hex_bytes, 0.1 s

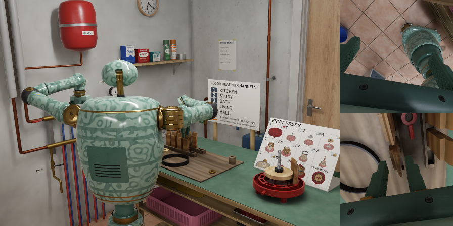R 77 579 1982, 0 100 0, 74 0 67, 28. L -538 419 1914, 0 100 0, 98 0 -22, 110. Base. Camera 714, -1 21 98, 100 3 0

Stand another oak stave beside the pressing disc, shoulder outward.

7FF80787B800800800BEB800800800800800800000800800800
